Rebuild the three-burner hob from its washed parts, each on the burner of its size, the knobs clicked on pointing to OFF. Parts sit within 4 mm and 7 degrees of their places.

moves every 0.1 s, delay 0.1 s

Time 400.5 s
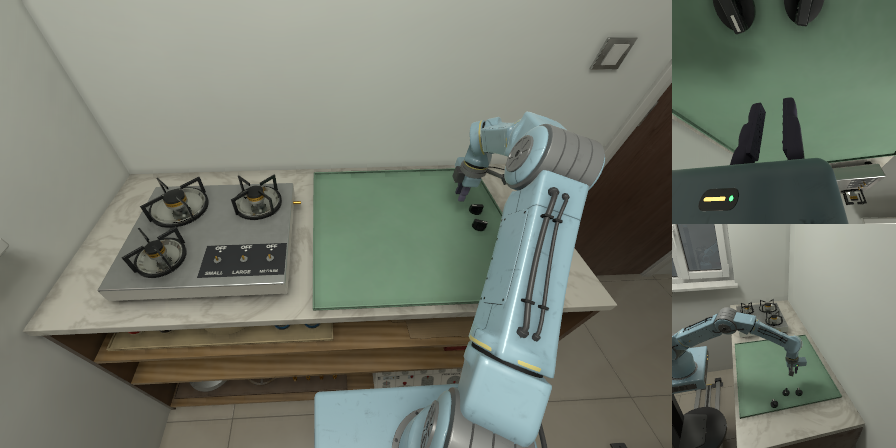C546 R597650419498600500497500400022e581567345

R540510512501497498500
R530510508
R516507505
R507503502
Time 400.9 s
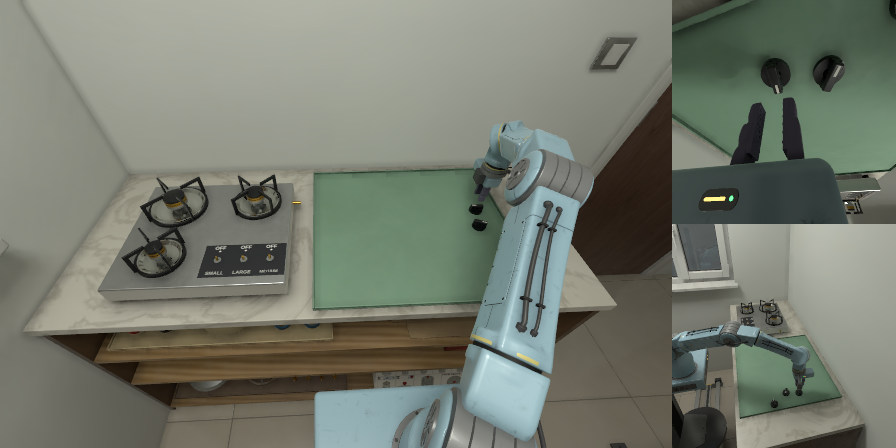C546 R613655424500600500500500400022e589582349

hold
hold
hold
R500506500500499500500
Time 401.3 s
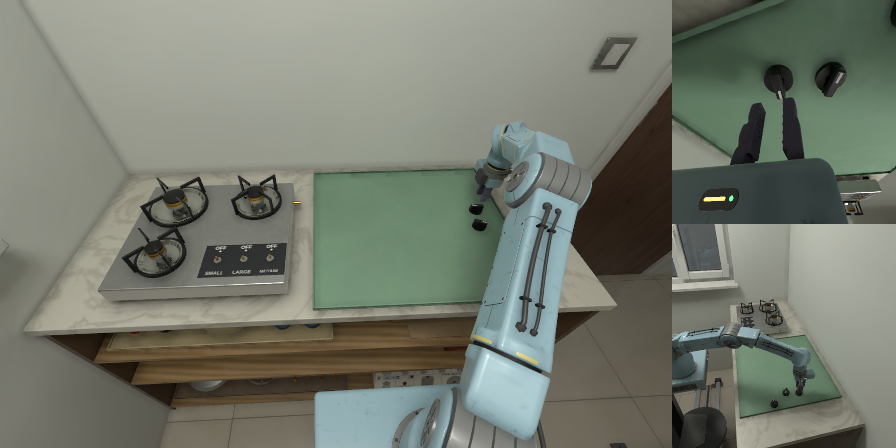C546 R614655424500600500500500400022e589582349

R500512500
R500518500
R500519499
R500516500
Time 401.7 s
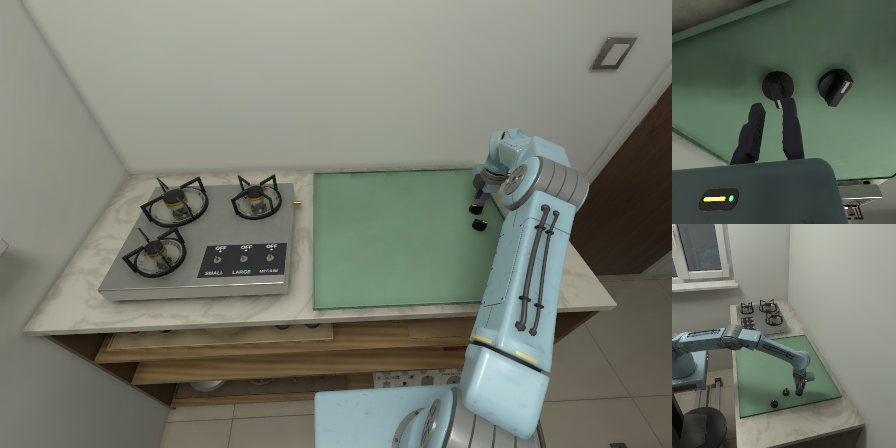C546 R614660424500600500501500400022e590584350

R500510500500500500478
R500505501
R500502502
hold
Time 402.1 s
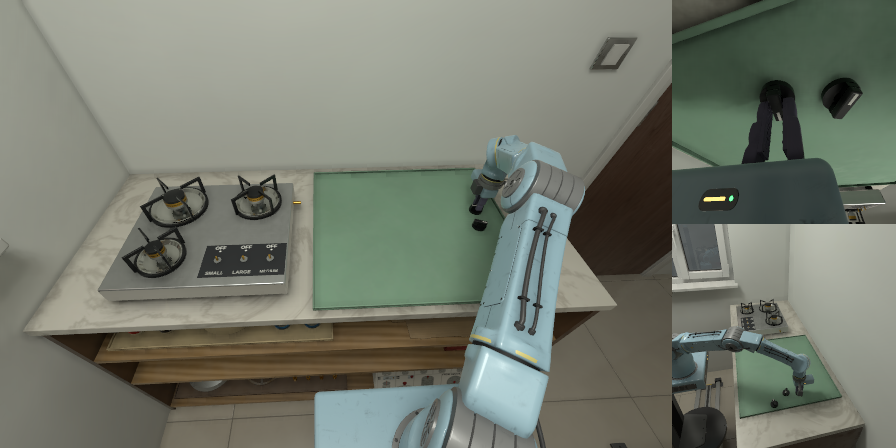C546 R614664424500600500501500400012e590587351

hold
hold
hold
hold
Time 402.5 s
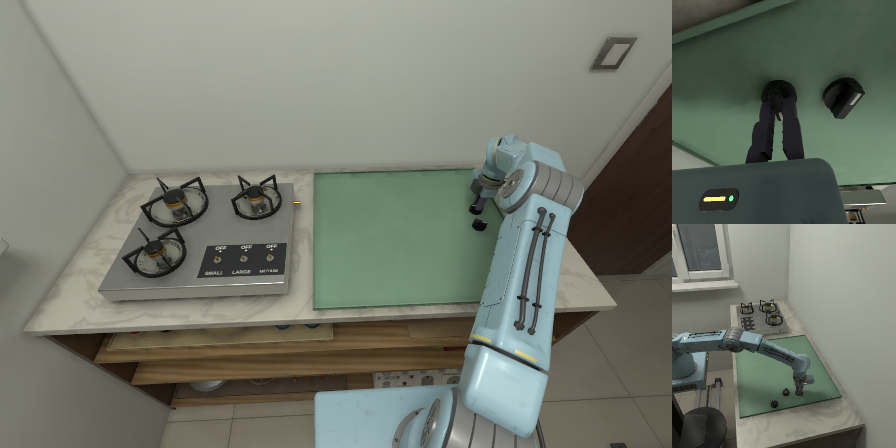C546 R614664424500600500501500400011e590587351

R500495500
R498489500
R488483497500501500500
R476482492500503500500
R464482489500506500500
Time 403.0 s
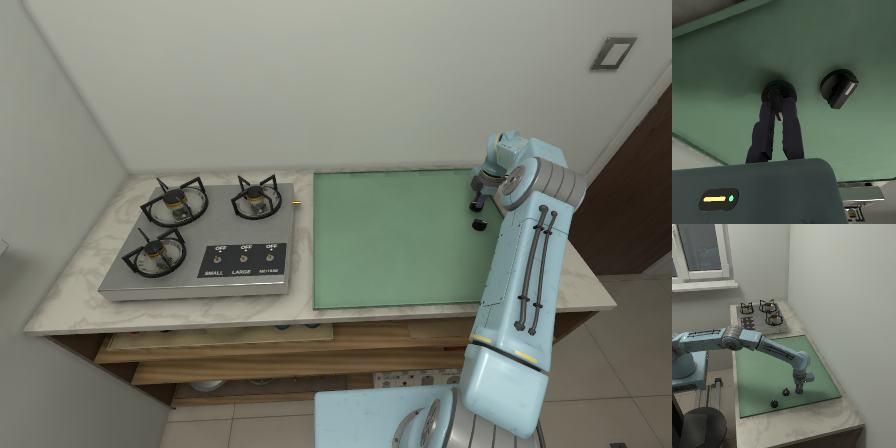C546 R612660424500600500501500400011e589583350

R455484486499509500500
R450487484499511500500
R450488484500511500500
R450489484500512500500
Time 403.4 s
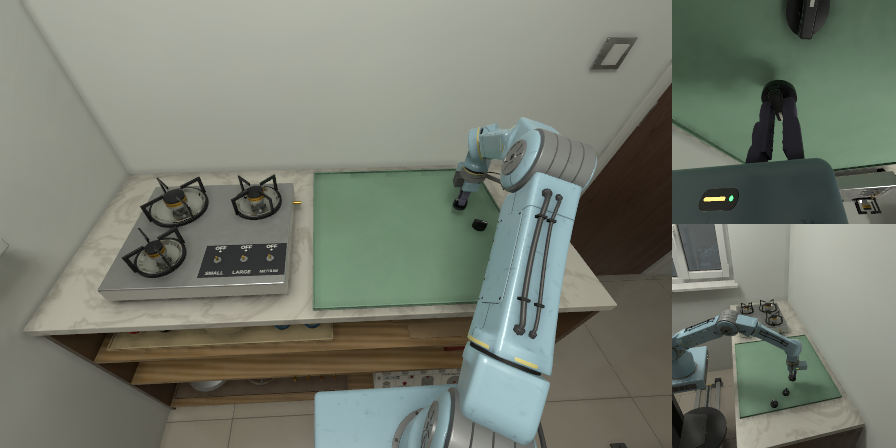C546 R593653418500600500488500401011e580568346

R450490484500512500500
R449491484500512500500
R449491484500513500500
R449492484499513500500
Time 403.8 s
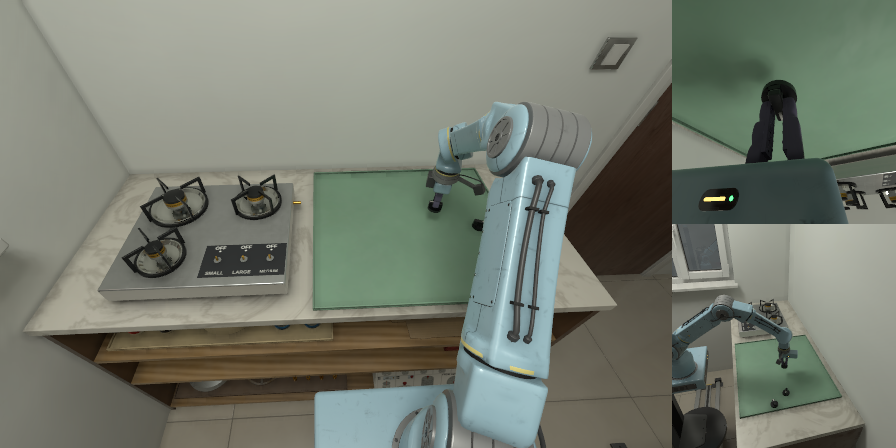C546 R568649410500600500468500405011e564553340

R450492484499512500500
R449492484500512500500
R449493484500513500500
R450493484500513500500
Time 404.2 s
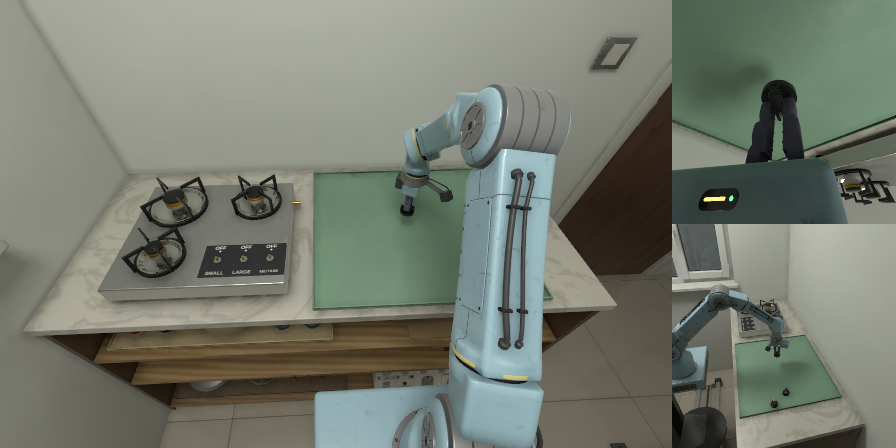C546 R548646404500600500453500412011e554548337

R450493485500513500500
R449493484500513499500
R449494484500513499500
R449495484500513500500
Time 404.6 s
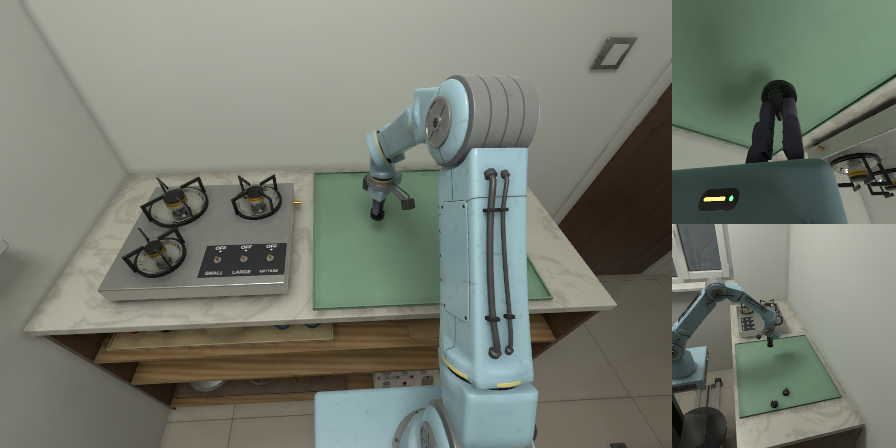C546 R526643397500600500436500423011e540544333

R450494485500513500500
R449494485499513500500
R449495484499512500500
R449495484500512500500
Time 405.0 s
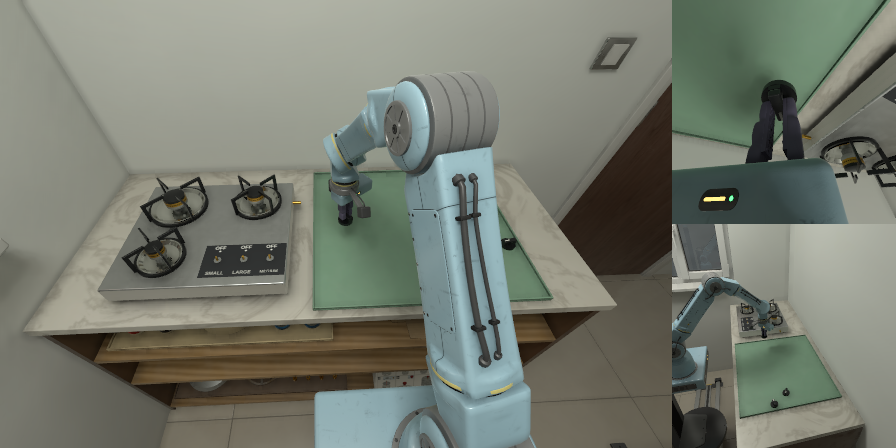C546 R501640389500600500420500439011e524542327

R448495484500513500500
R448495484500513500500
R450496485500513500500
R449495484500513500500
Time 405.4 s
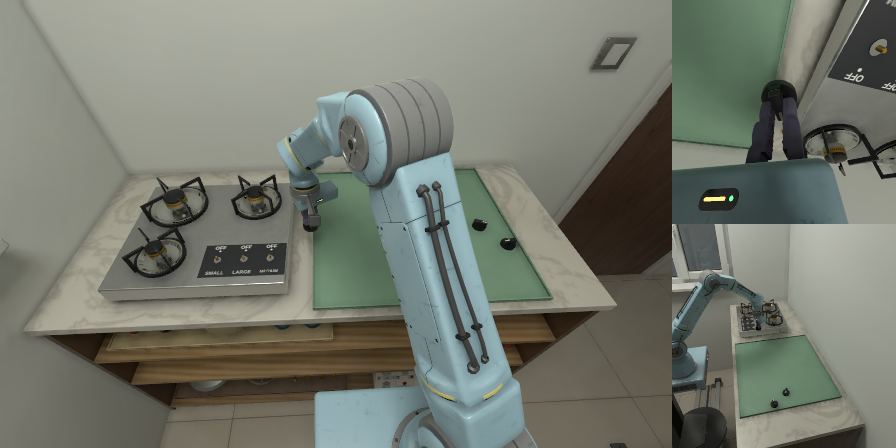C546 R478638382500600500410500456011e512543323

R449496484500512500500
R449496484501512500500
R449497484501512500500
R449497484500512500500
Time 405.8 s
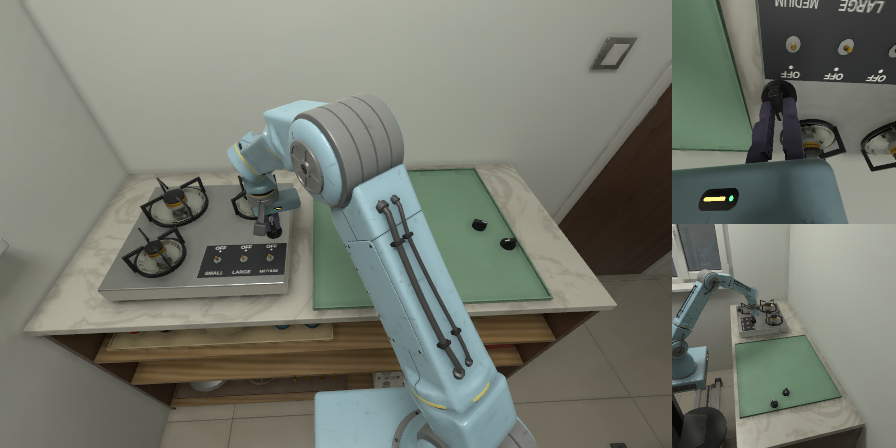C546 R458636375500600500404500472011e502546320

R449498484500512500500
R451498485500511500500
R454499486500509501500
R465502490500506501500
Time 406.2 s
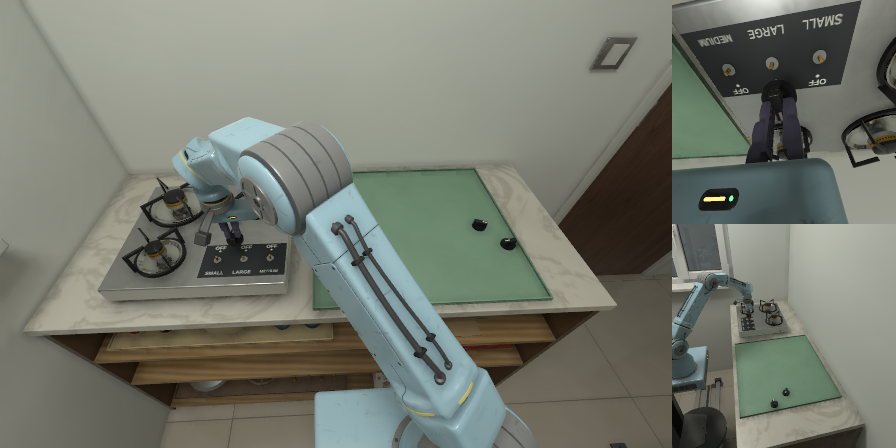C546 R433635368500600500400500491011e486554315

R476503493
R489502496
R497501499500500500500
hold
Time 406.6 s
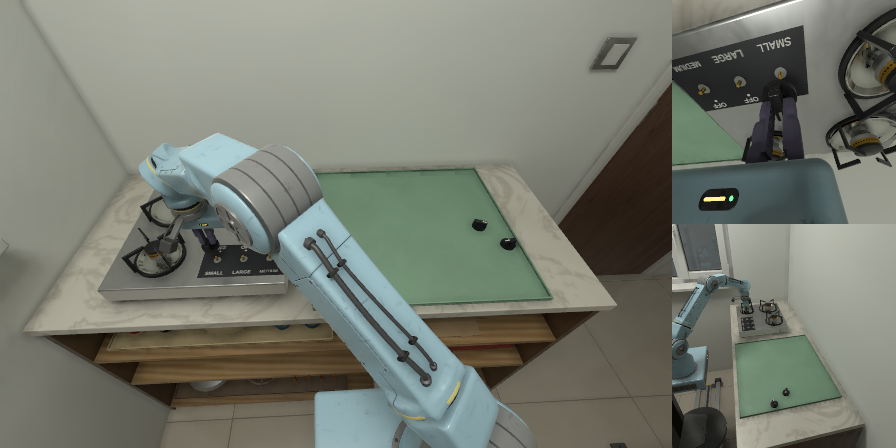C546 R424636365500600500400500495011e482557315

hold
R500507500500501500500
R500514500
R500520500
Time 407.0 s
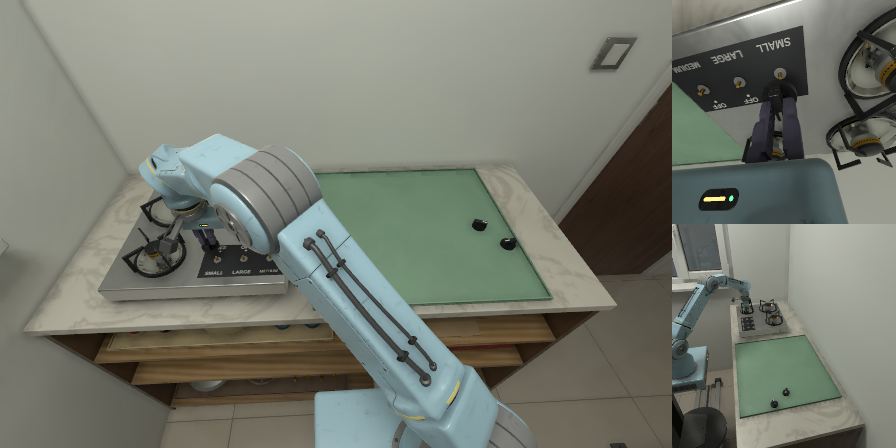C546 R424637365500600500400500496011e482558315

R501522500
R500518500
R500512500
R500509500
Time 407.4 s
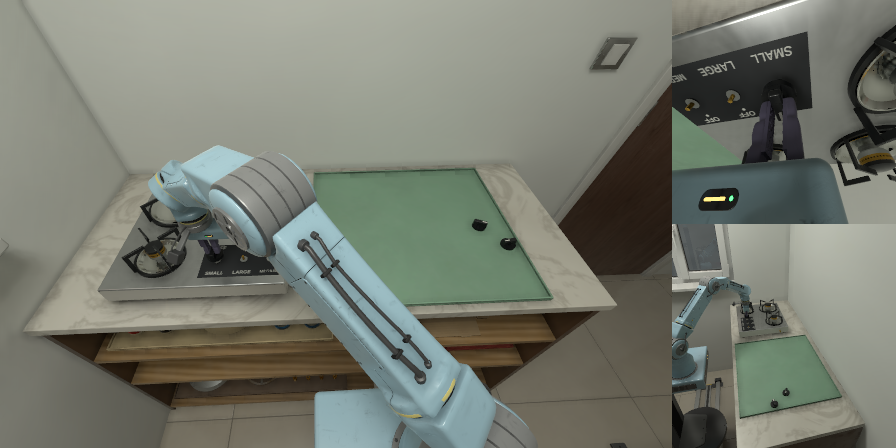C546 R425645365500600500400500496011e480561316

R500509500
R500509500
R500510500
R500513500
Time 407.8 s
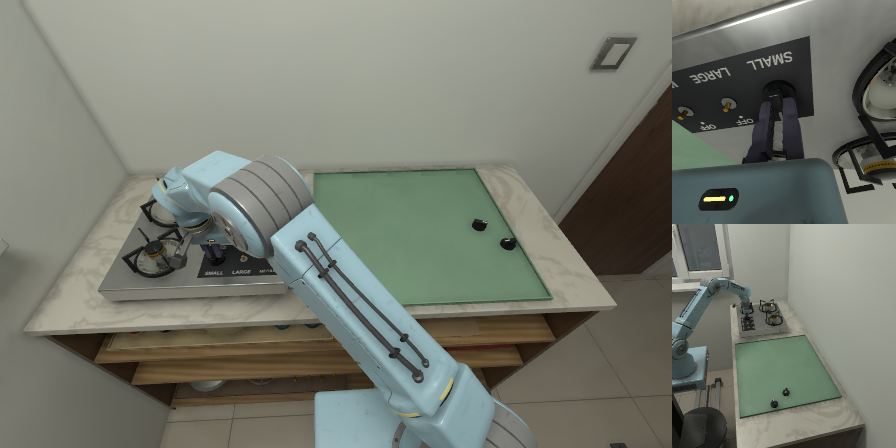C546 R424648365500600500400500496011e480562317

R500517500
hold
R500515501
R500508501
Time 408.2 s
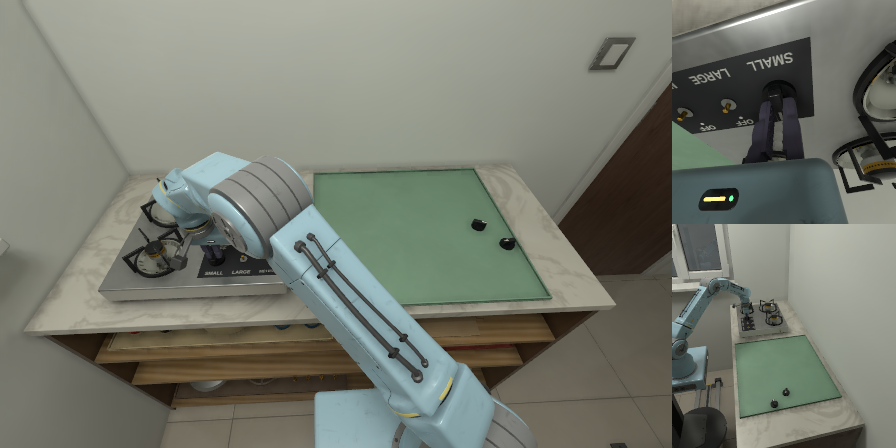C546 R424649366499600501400499496011e479562318

R500500501
R500499501
hold
hold
R500498501500500500512
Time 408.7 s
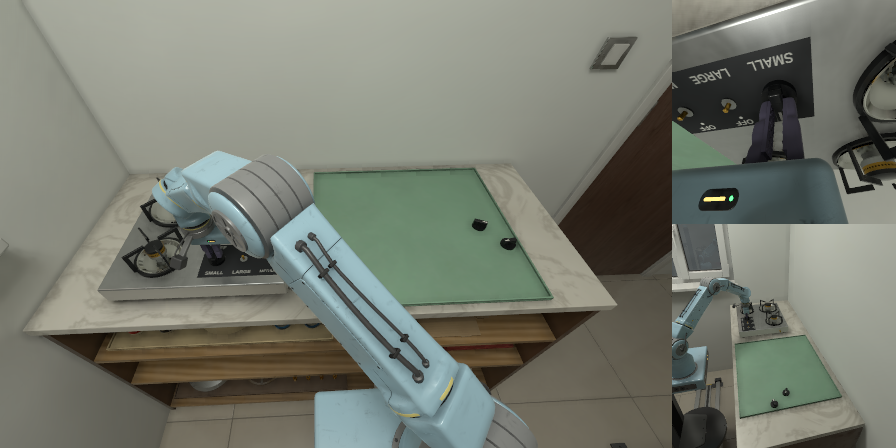C546 R425649365500600500400500496011e480562317

hold
hold
hold
R500497500
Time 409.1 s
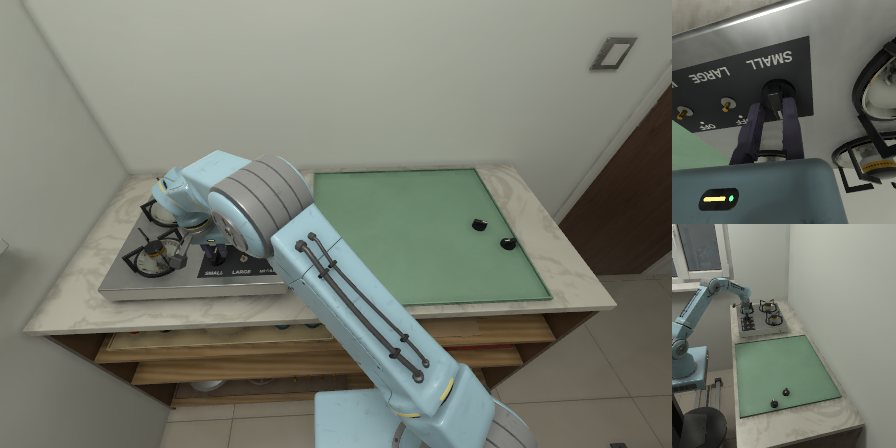C546 R425648365500600500400500496023e480562317

R499492500
R505487501500501500500
R518486504500503500500
R534488508500507500500
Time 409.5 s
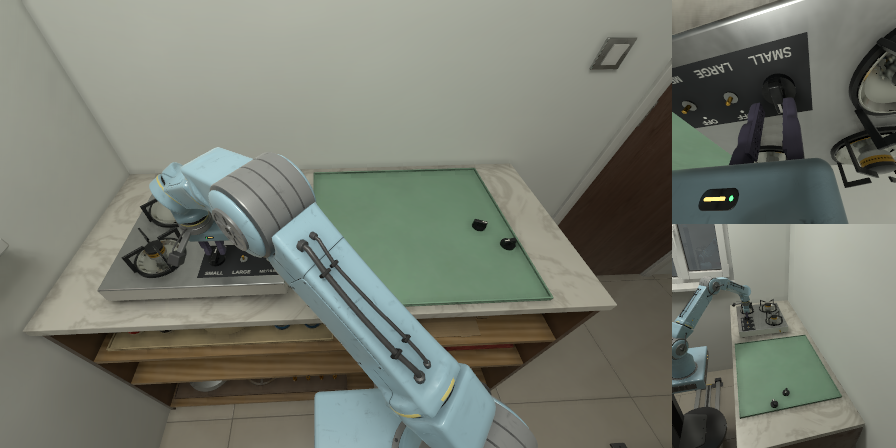C546 R425645365500600500400500496023e481560316

R546491511499511500500
R552495513499515500500
R554497513500516499500
R553499512500516499500
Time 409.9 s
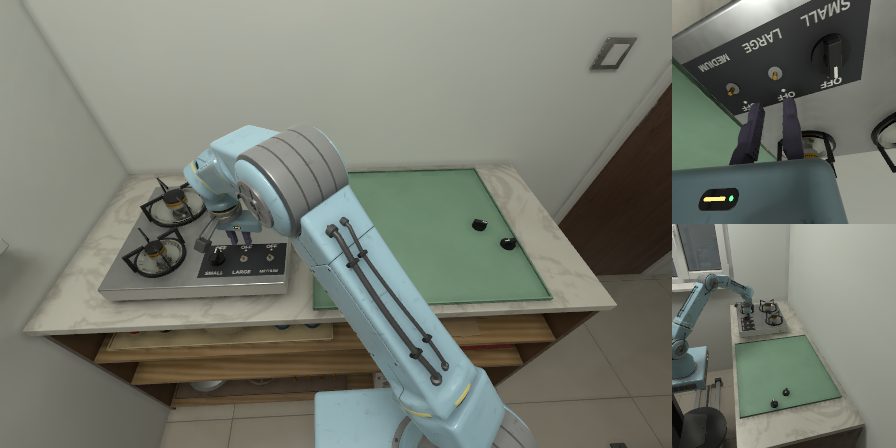C546 R446641371499600500401500515023e493549317

R554500513500517500500
R554501513500518500500
R553501513500518500500
R553501513500517500500e517492503
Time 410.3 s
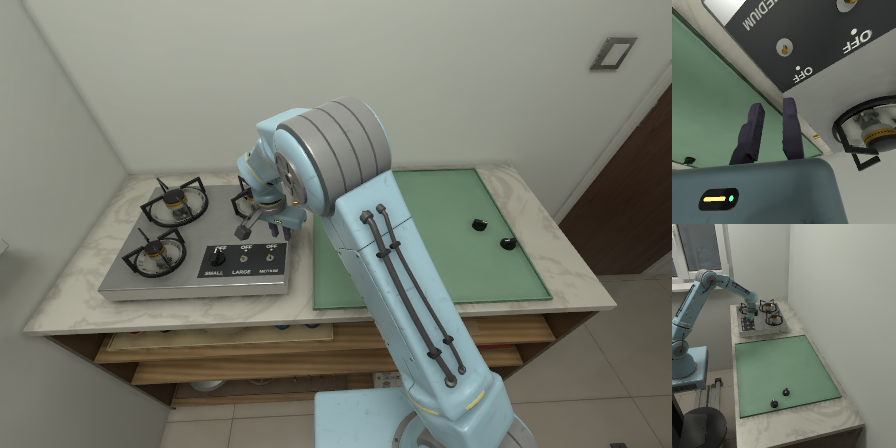C546 R467641376500600500407500538023e501544317

R554502513500517499500e517494504
R554502512500518499500e519495506
R554503513500518500500e519497508
R554503513500518500500
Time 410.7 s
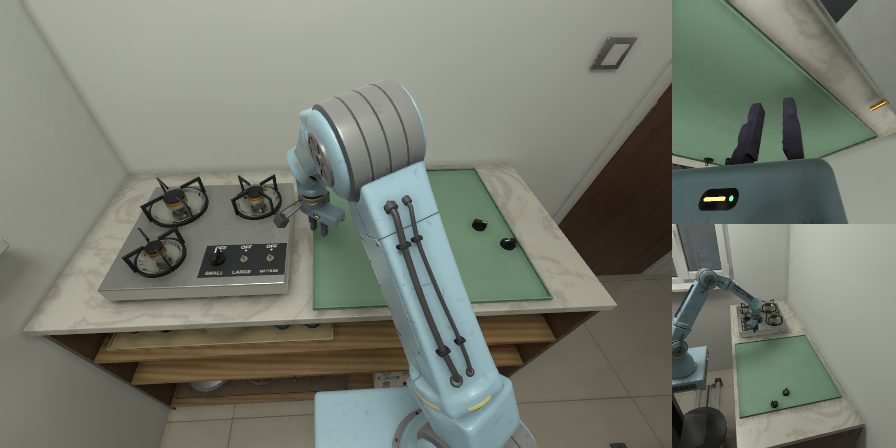C546 R491642381500600500421500561023e510541320

R553503513500518500500
R553503513500518500500
R554503513500518499500
R554504513500518500500
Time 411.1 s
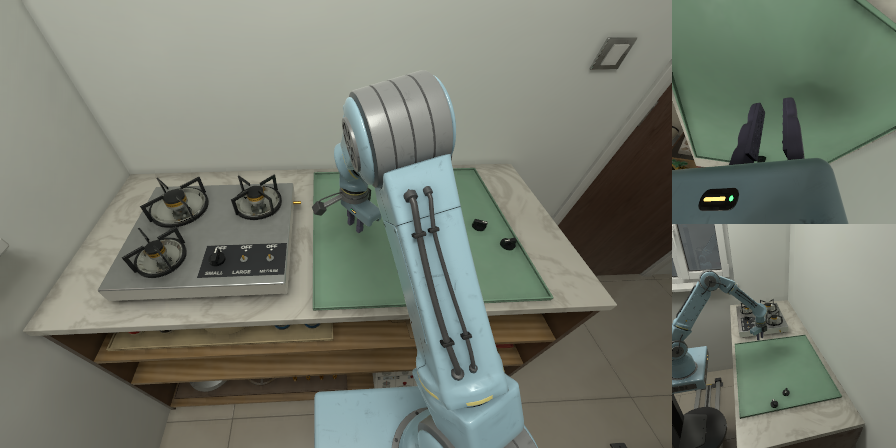C546 R515643387500600500440500580023e518541324

R553504513500517500500
R554504514500518500500
R553504513500518500500
R553505513500518500500
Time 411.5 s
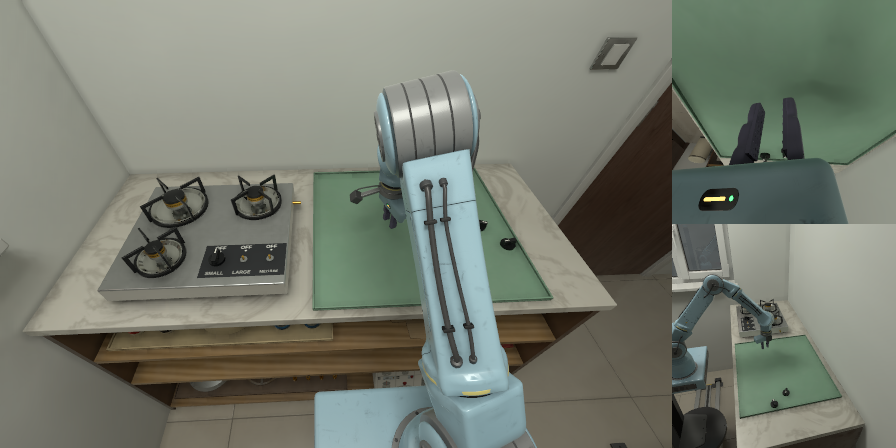C546 R541645394500600500467500595023e529545332

R554505513500517499500
R553506513500517499500
R553506513500518500500
R553506513500517500500
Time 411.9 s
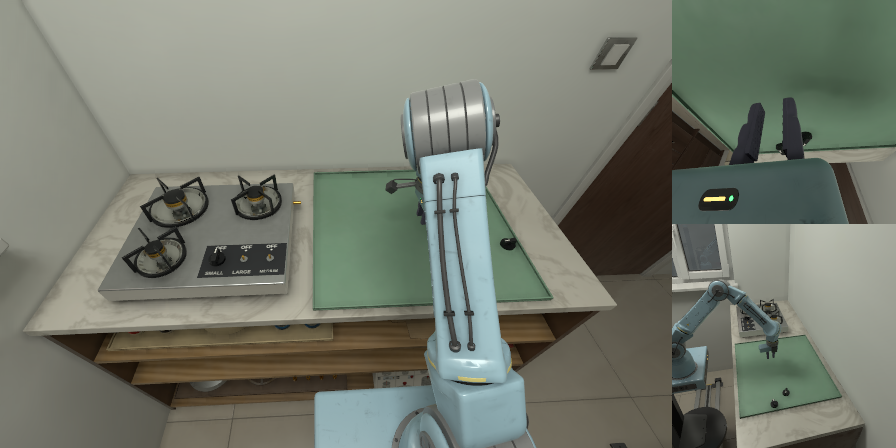C546 R565648399500600500494500600023e539551340

R554506513500517500500
R553506513500516500500
R553507513501516500500
R552507512501516500500
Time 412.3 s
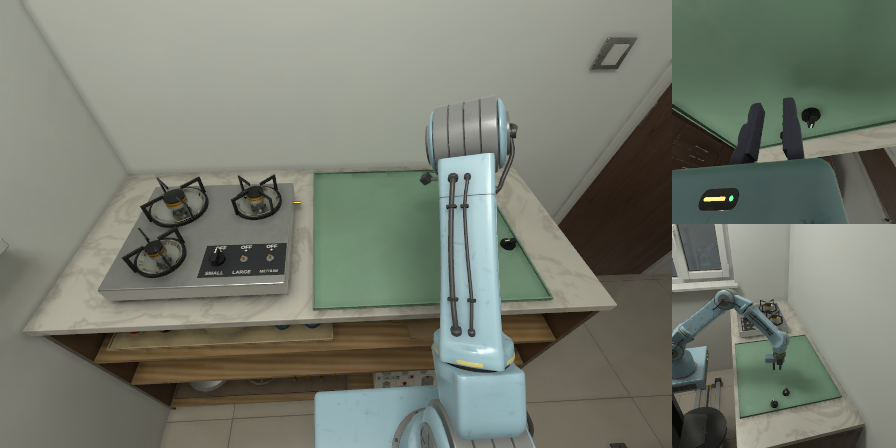C546 R586650404500600499516501599023e548557346

R549508512500514500500
R542508511500510499500
R531508507500506499500
R517506504
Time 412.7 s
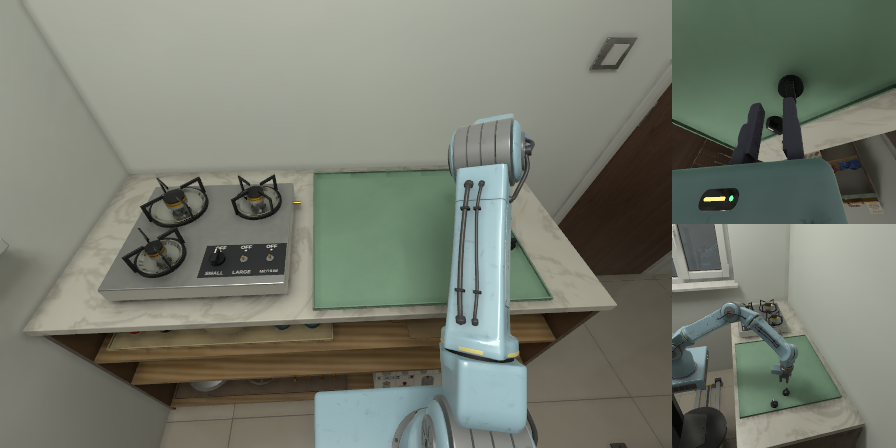C546 R607653410500600500536500593023e561569352

hold
hold
hold
R500500500
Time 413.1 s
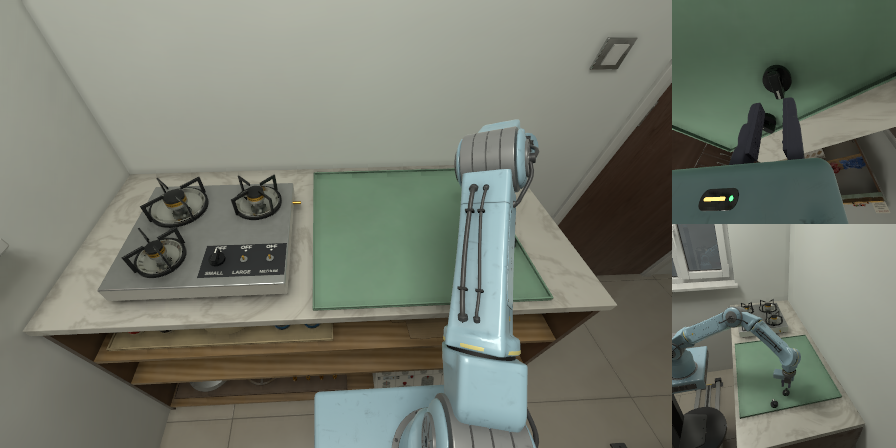C546 R612655411500600500538500592023e564572353

R500503500
R500509499
R500515499
R500519499500499500500
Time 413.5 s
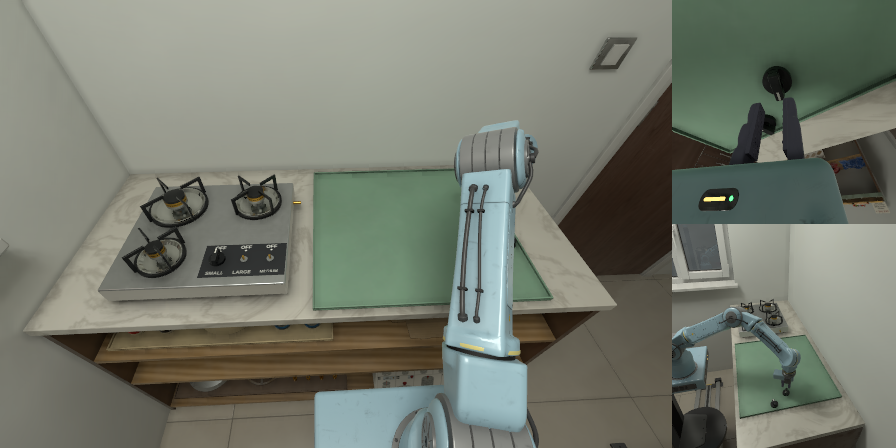C546 R612657411500600500538500592023e564573354

R500519499
R500515500
R500508500501500500477
R499503499
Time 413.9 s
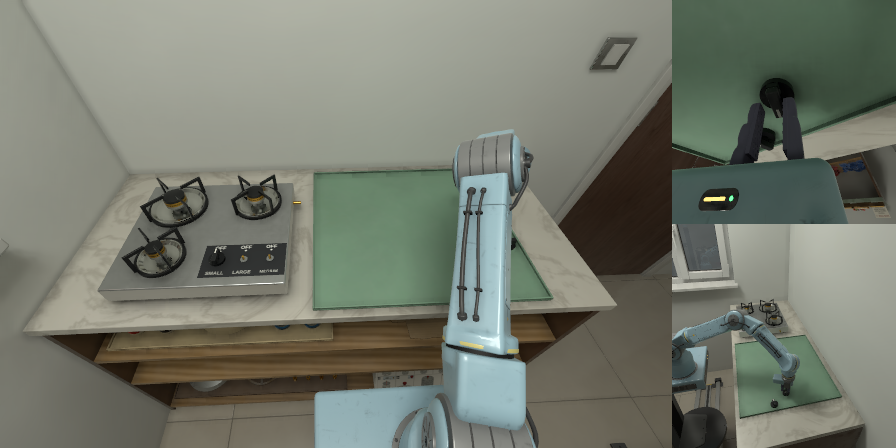C546 R611664410500600500537500593023e565576355

R499500498
R499500499
hold
hold
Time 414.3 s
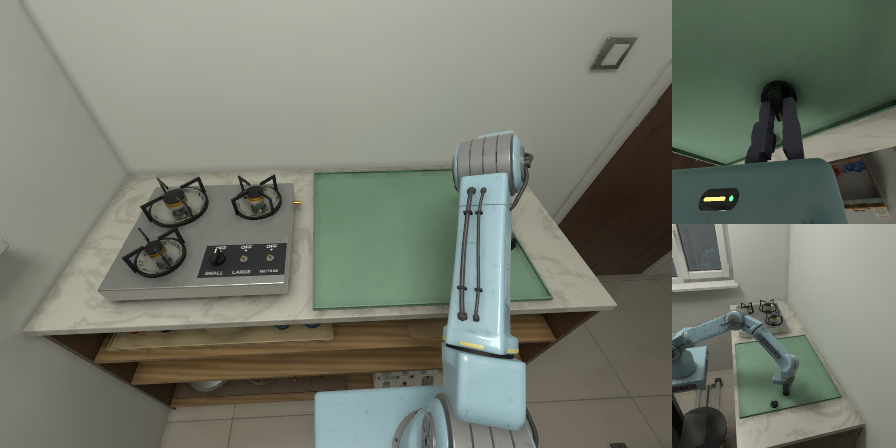C546 R611665410500600500537499593011e565575355

hold
hold
R500494500
R498488499
